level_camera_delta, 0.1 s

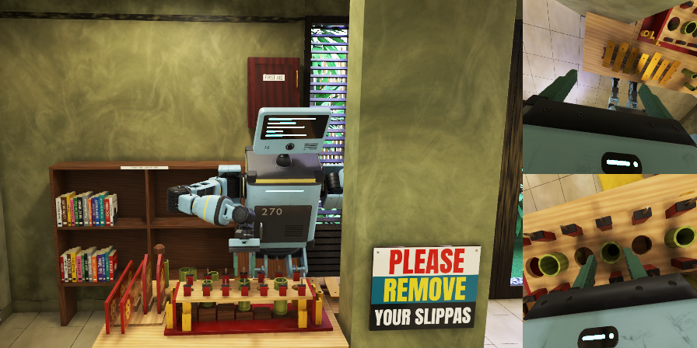R -57 622 1553, 3 92 -40, -100 0 -7, 49. L 391 305 1744, 0 100 0, -100 0 -7, 110. Base. Camera 1538, 0 17 99, 100 -1 0

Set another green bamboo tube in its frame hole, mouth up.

R499484537506500500500 L500500500 B500500500
